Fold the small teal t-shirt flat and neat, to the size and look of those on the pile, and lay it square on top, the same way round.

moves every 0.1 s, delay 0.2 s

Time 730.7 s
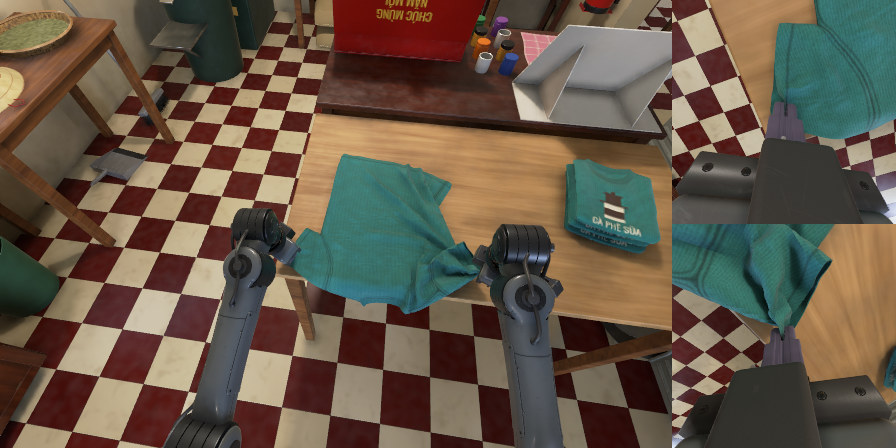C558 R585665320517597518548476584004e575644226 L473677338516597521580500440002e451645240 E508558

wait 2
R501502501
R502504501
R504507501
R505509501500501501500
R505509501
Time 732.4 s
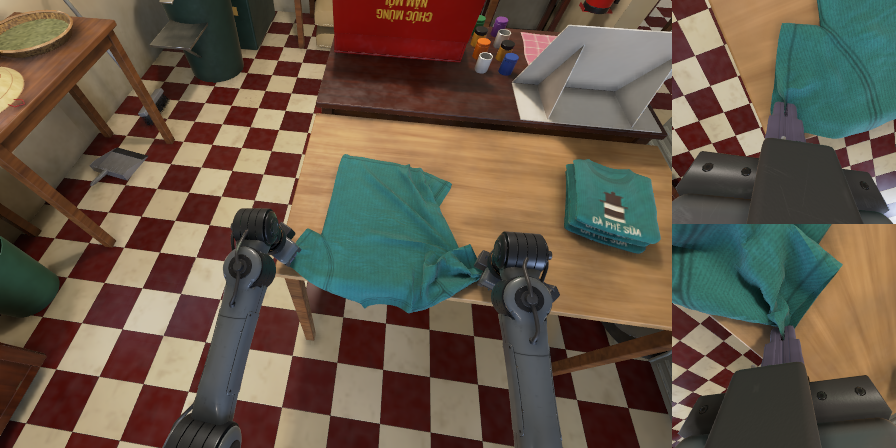C558 R590674322517597517551476583004e574644225 L473677338516597521580500440002e451645240 E508558

hold
R501499500500500500509
R501499500500500500518
R501499500
R501499500500500500524
R502499500
R501499500
R501499500
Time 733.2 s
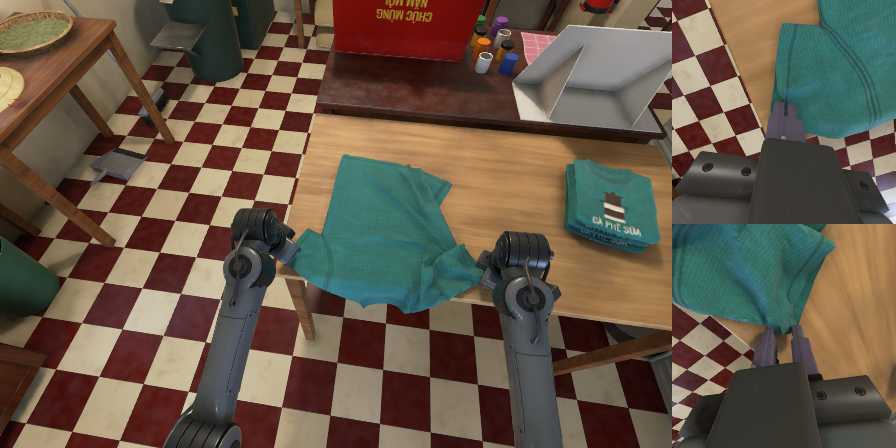C558 R590674322517597517551476583028e574644225 L473677338516597521580500440002e451645240 E508558

R501498500
R502497500
R502496500501501500500
R502494499502502501500
R502493499502502501500
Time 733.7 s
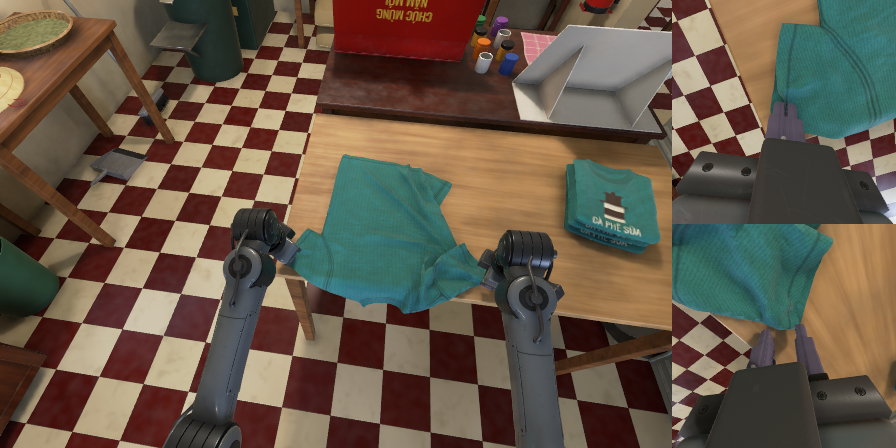C558 R591672322517597518551476582028e575644225 L473677338516597521580500440002e451645240 E508558

R501491500502502501500
R501489501502502502503
R500489501502503502500
R500489501502504502504
R498489503503507504500
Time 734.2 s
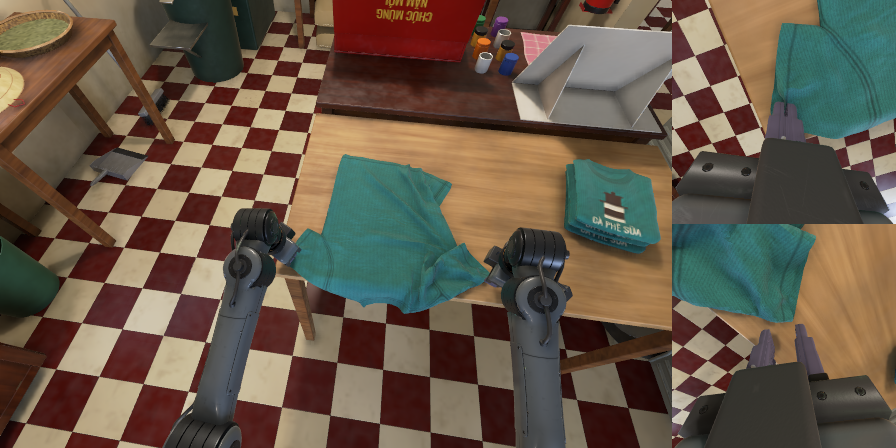C558 R592667322515597521556474579028e574644225 L473677338516597521580500440002e451645240 E508558

R496489505505511507505
R493489508507514508500
R491489510507514507500
R490490511506513507500
R490490511505512507500
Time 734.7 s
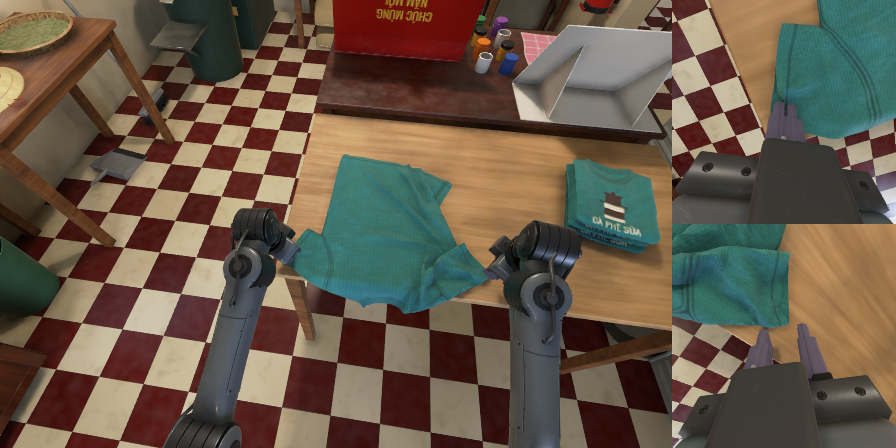C558 R589661325509595528574475563033e570644228 L473677338516597521580500440002e451645240 E508558

R492492509504509505500
R494495506503505503503
R497498502501503502500
hold
hold
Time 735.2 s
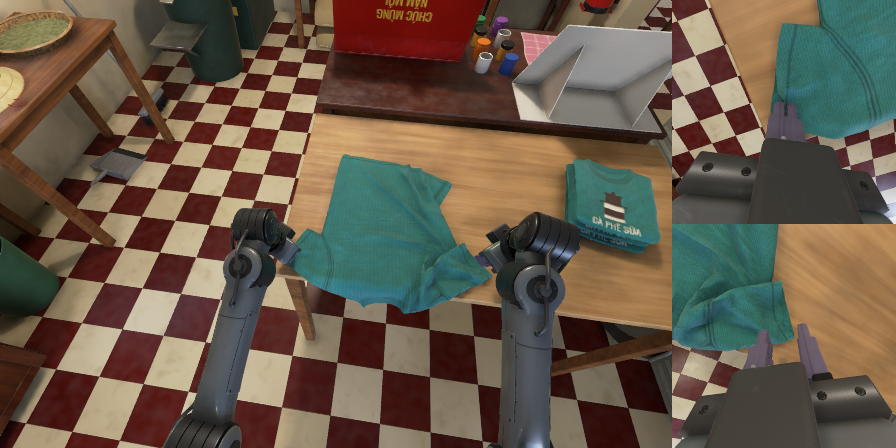C558 R585657329505594534584478549033e567643230 L473677338516597521580500440002e451645240 E508558

hold
R500500500
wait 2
R500500502501501500500
R499499504502502500500
R498499506502503501500 L500500500501500500500
R498498508502504502500 L500500500502500499500
R498498511503505502500 L500500500502500499500
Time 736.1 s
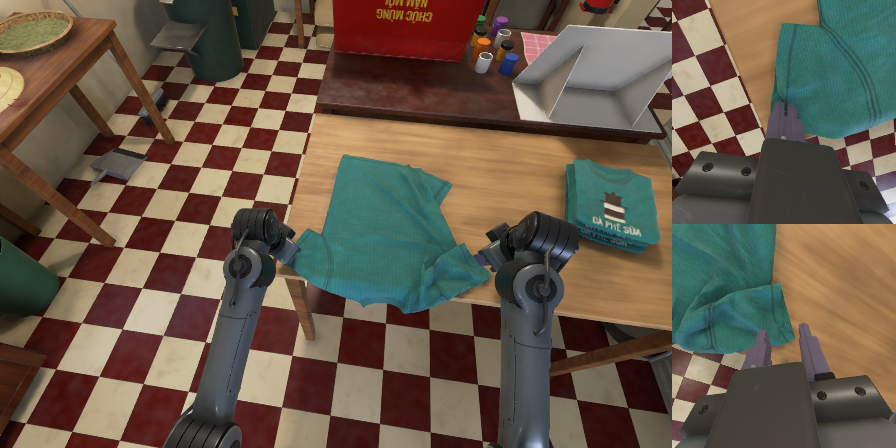C558 R585657330505593535585478547036e567643231 L473677338516596521580500440002e451645240 E508558

R498498513504506502500 L500500500502500499500
R497498514505507503500 L500500500502500499500
R496498516505508503500 L500499500502500499500
R497498517505508503500 L500499500503500499500
R497498517505508503500 L500500500503500499500
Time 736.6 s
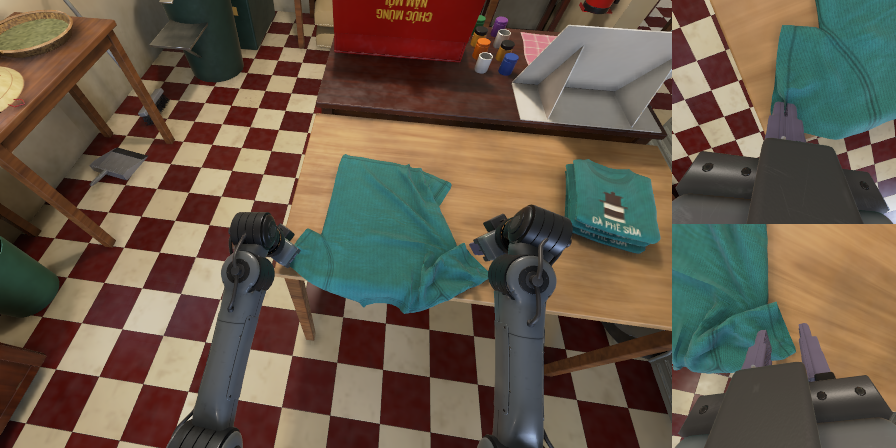C558 R584656337505591541591479535036e565641234 L473677338518595525580501440002e452646237 E508558

R497498517505508503500 L500500500502500499500
R497498516504507503500 L500499500502500499500
R498499510503504502500
R500500503
R500500500 L500501499
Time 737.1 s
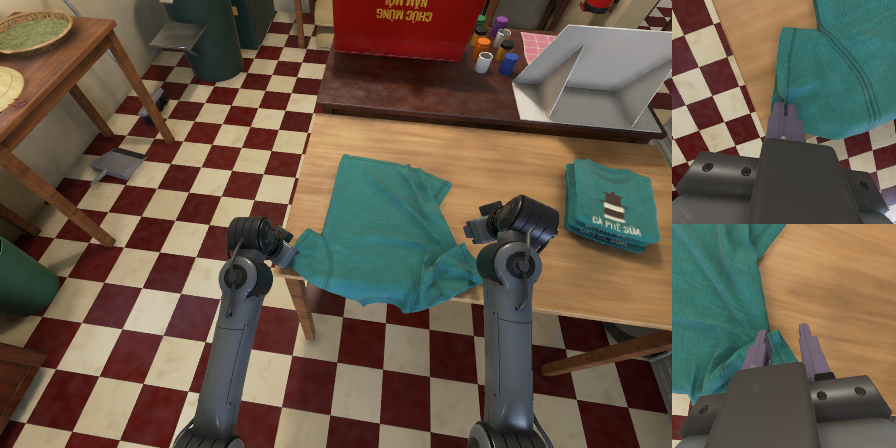C558 R582655346506588548596482520036e562639238 L473676338519594529580502440002e453646235 E508558

R499500506502504501500 L500500499501500500500
R498499514504509503500 L500499500502500500500
R497499519505512505500 L500500501502500499500
R497499520506514506500 L500500501502500499500
R498500520506515507500 L500499500503500499500
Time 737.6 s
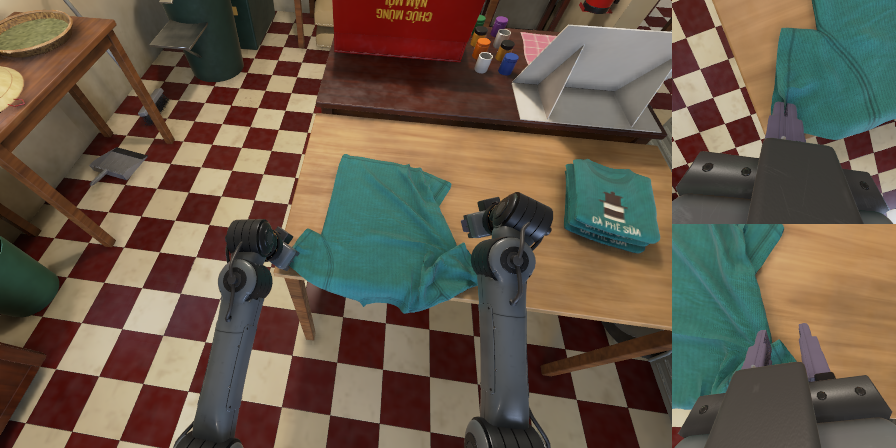C558 R581655351508586551598485510036e561637241 L473676338520593531580503440002e453647234 E508558

R498500520506515507500e487490514 L500499499503500499500
R497499521506515507500 L500500500502500499500
R497499522506515506500 L500500501502500499500
R498500522506515506500 L500499500503500499500
R498500521505514506500
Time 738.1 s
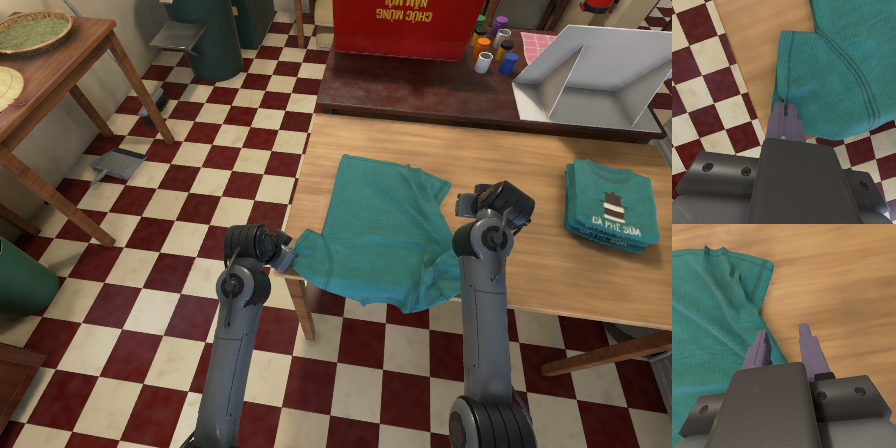C558 R580655362513581557598499480036e554632248 L473676338521591535580504440002e454647231 E508558

R499501518505513505500 L500500499502500499500
R499500516504510504500
R499500511503507503500 L500500500501500500500
R499500508502506502500 L500500501501500500500
R499500504
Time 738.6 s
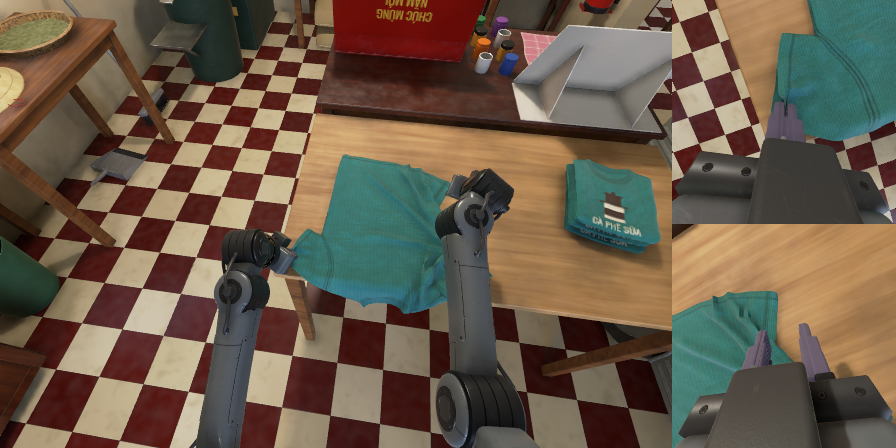C558 R579655373519577561590511458036e550625255 L473676338523589538580505441002e455647229 E508558

R500500502501501501500
hold
R500500500
hold
hold
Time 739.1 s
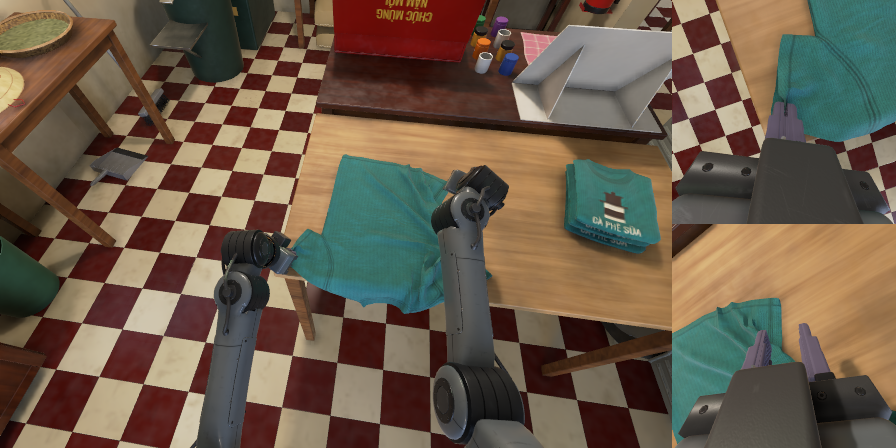C558 R579655374520576561588513454036e549624256 L473676338523589539580505441002e456647229 E508558

hold
R503500498 L502500500 B500500502
R507500497500501500500 L505500500 B500500504
R508500496 L506500501500501500500 B500500506
R505500498 L504500501
hold
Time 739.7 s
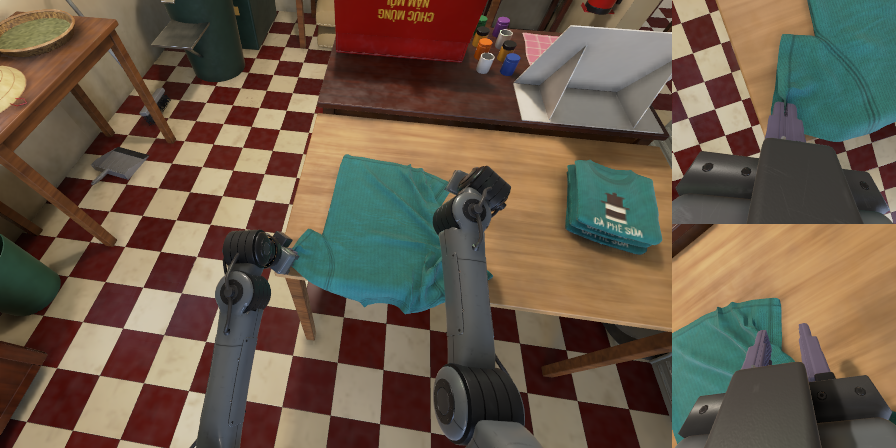C558 R581655374520576561588513454036e550625256 L474676338523589539580505441002e455647229 E508558

hold
hold
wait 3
E491500
E467500
E435500
